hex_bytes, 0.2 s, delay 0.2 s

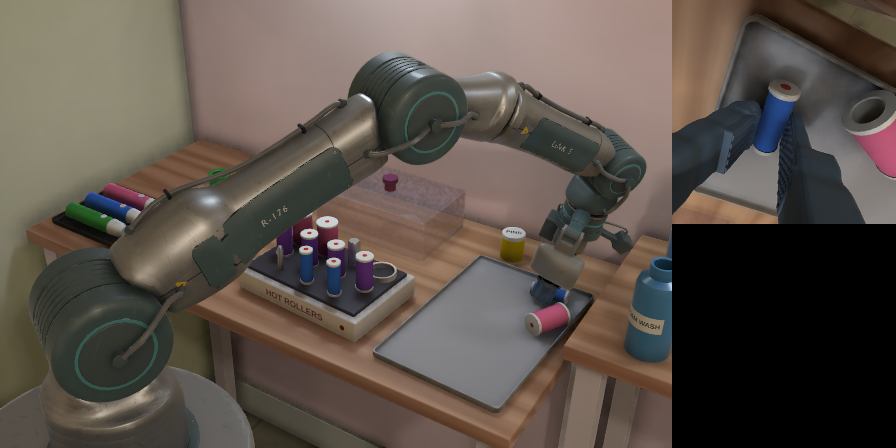R 316 759 1076, -23 97 12, -47 0 -88, 20. Base. Camera 780, -1 51 86, 100 2 0

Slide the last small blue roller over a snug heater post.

7EC7FF7AD800800800FFF800800800
